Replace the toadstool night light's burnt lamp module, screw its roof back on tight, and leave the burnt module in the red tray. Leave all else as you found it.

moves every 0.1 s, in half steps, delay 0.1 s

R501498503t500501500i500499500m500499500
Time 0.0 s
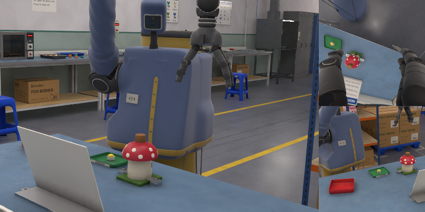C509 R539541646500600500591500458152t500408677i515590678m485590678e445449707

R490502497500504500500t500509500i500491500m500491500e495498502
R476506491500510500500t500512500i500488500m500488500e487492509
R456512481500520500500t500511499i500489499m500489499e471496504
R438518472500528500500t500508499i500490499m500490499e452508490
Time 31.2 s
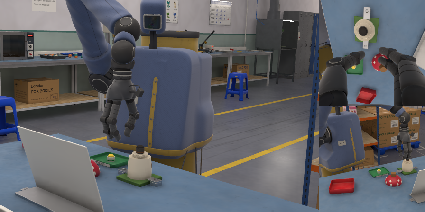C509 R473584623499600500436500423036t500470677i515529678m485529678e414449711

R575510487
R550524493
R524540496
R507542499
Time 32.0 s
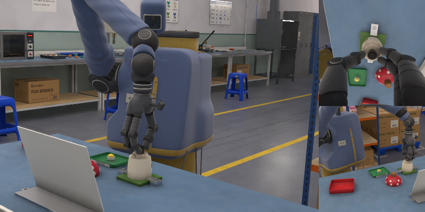C509 R487594620500600500438500422030t500473677i515526678m485525678e424455701

R502500501t500506498i500495498m500495498
Rt500515493i500490495m500490495
Rt500526486i500481491m500481491
Rt500530484i500478490m500478490
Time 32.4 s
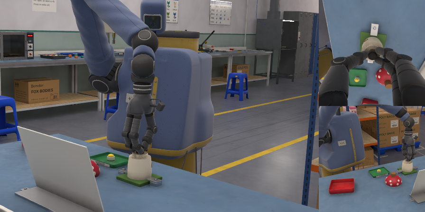C509 R487595620500600500438500422016t500479676i515518677m485519677e424455700

R502492501t500531485i500477491m500477490
R500484500t500530485
R500474500
R502466501i500477490m500476490
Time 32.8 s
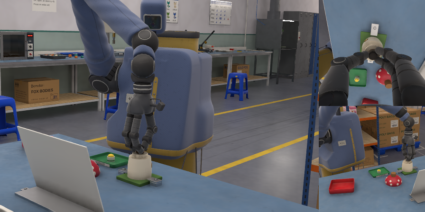C509 R487594620500600500438500422015t500481675i515518678m485518677e424455701

R499458502
R494454508
R478454518500502500500
R451462541500506500500
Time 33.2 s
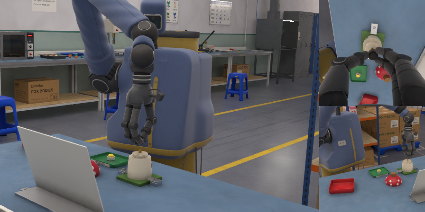C509 R486586621500600500437500422014t500481675i515518678m485518677e424452705

R429480559502510501500
R416494568502514501500e425480550
R413504571502514501500e422484551
R414508572500514500500e419488552
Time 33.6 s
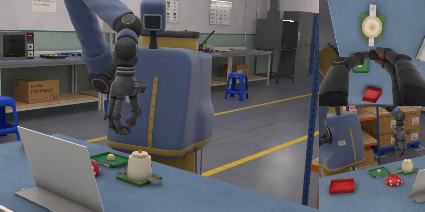C509 R470583633500600500431500427014t500481675i515518678m485518677e411446715

R415508570500514500500
R415508570502514501500
R414510572502514501500
R415510570502514501500e432498558
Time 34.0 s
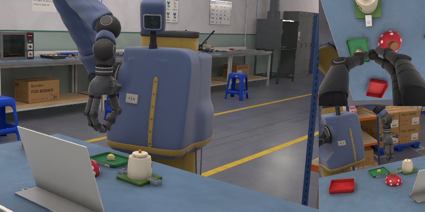C509 R451585648501600499424500435014t500481675i515518678m485518677e392444727

R413508571502514501500
R415506570501514503500
R414510572501514503500e437506567
R415510570501512503500e439506573
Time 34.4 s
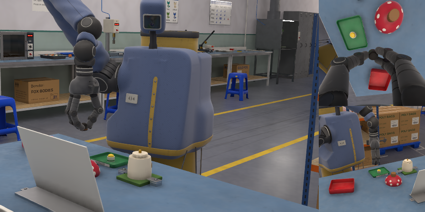C509 R432587664501600499418500443014t500481675i515518678m485518677e377444742

R415508570502512501500e438510574
R413508571502514501500e436512578
R413508571501514503500e440516580
R415508570501514503500e443520581
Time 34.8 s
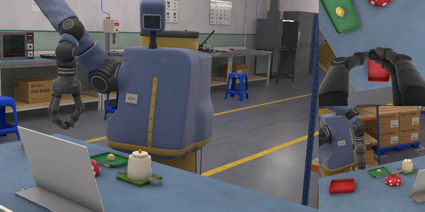C509 R416590677501600499413500450014t500481675i515518678m485518677e362446759

R415510570502514501500e444524584
R415510570502514501500t500528486i500476489e445526587
R419514568501512503500e439540582
R428520558501510503500e421566567
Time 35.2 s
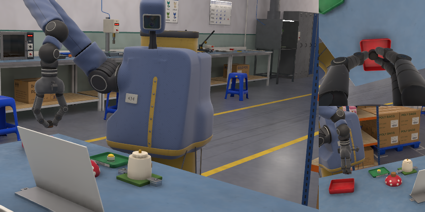C509 R394593694501600499408501461014t500481675i515518678m485518677e350451778

R443524546e414582545
R464526529501504503500e428576521
R484522515e451556501
Re477530493
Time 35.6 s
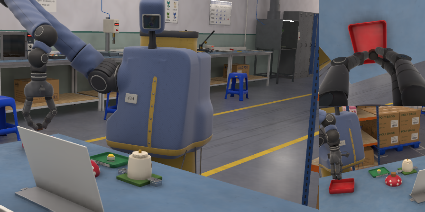C509 R384598703501600499406501465014t500481675i515518678m485518677e333466790

hold
hold
hold
R512512497t500527487i500477489m500477490e484522483
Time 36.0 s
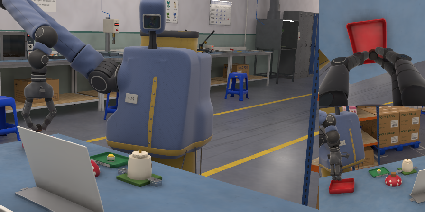C509 R383599703500600500407500465014t500481675i515518678m485518677e331469789

R523528493t500525488i500479490m500479491e471544464
R521548492t500523490i500480492m500480492e456568452
R515560496t500522490i500481492m500481492e455572454
R509558500i500482492e460568463
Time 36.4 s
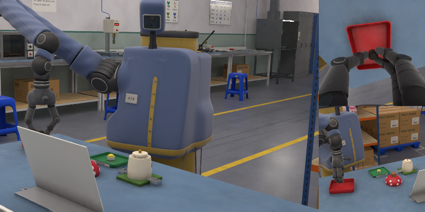C509 R387607701500600500407500465015t500481675i515518677m485518677e326477782

R506544501t500516494i500486495m500486495e465564476
R504528502t500506498i500495498m500495498e470556488
R502516501t500499500i500501500m500501500e478542494
R502506501t500498500i500502500m500502500e487524500
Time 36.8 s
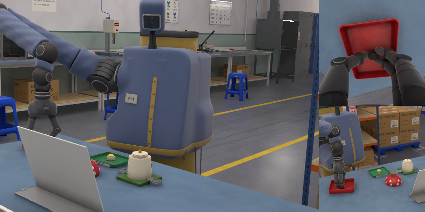C509 R387616701500600500407500464017t500479676i515519678m485519678e319489775

Rt500498500i500503500m500503500e494512504
Rt500497500i500503500m500504500
Ri500503500
Ri500503500m500503500
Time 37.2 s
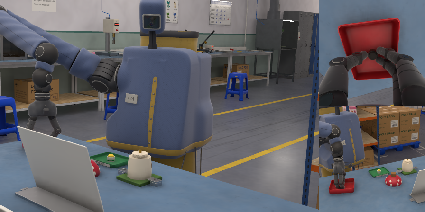C509 R387617701500600500407500464024t500476676i515522678m485523678e318491774

Rt500498500i500503500
R504490502t500498500m500502500
R504476502
R504458500t500495500i500504500m500504500
R507440499
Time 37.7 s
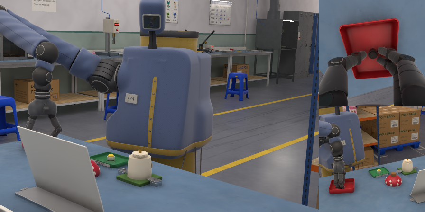C509 R387615701500600500407500464029t500474676i515525678m485526678e318490776

R522436491e521466508
R548444479e532454475
R574460467e539454441
R590476456e545460420
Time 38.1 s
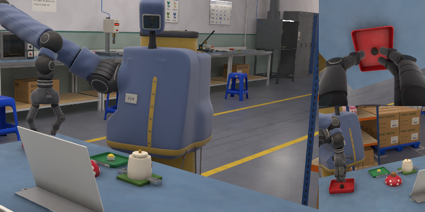C509 R390604700500600499406500465037t500469676i515529678m485529678e323482776

R595490455e550466411
R597496455e551474407
R597498455e553478408
R597500455e555484409
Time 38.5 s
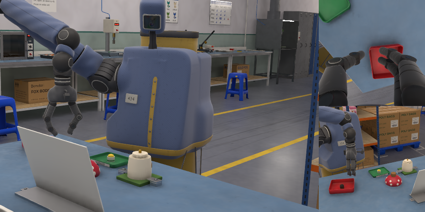C509 R409600691499600500407499465037t500469676i515529678m485529678e335473756

R597500455e556488411
R597498455e559490415
R597500455e564492418
R598500454e565496420
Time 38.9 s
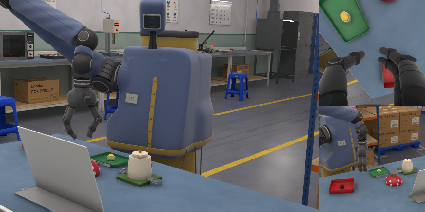C509 R429600681499600500406499465037t500469676i515529678m485529678e349468736

R594502456e562502426
R585506461e557504432
R570510469e547508443
R551512478e532512457
